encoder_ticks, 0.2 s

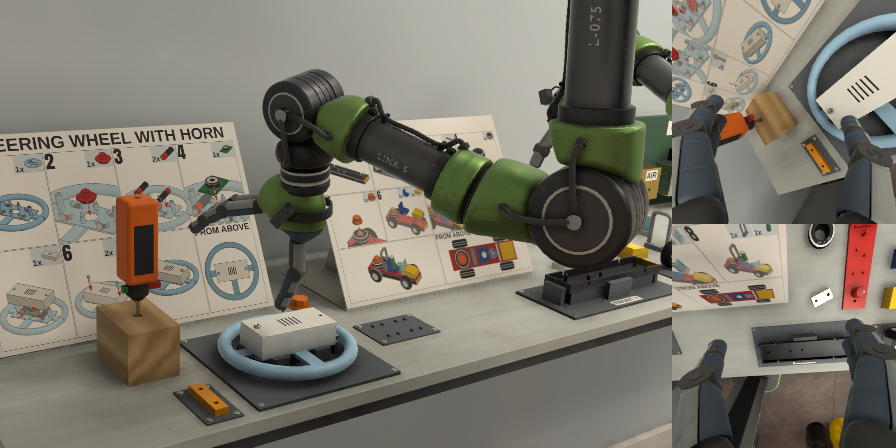R joints 0 24 84 43 -108 84, 618 -139 193, 14 5 -99, 30 -95 0, 126, tips 0 -75 146, 12 74 147, -12 74 147. L joints 42 -12 119 9 -106 10, 381 466 141, 50 41 -77, -43 -65 -63, 126, tips 0 74 145, 12 -73 147, -12 -73 147. Torso joints 735. Base. Camera -691 721 524, 90 -32 -28, -31 -95 7
2044,2324,3000,2538,818,2998,126,0,-75,146,12,74,147,-12,74,147,2530,1907,3399,2150,846,2162,126,0,74,145,12,-73,147,-12,-73,147,735,0,0,2048

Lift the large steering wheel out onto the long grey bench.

2044,2325,2999,2538,818,2998,126,0,-75,146,12,74,147,-12,74,147,2550,1890,3394,2247,871,2256,126,0,74,145,12,-73,147,-12,-73,147,735,0,0,2048
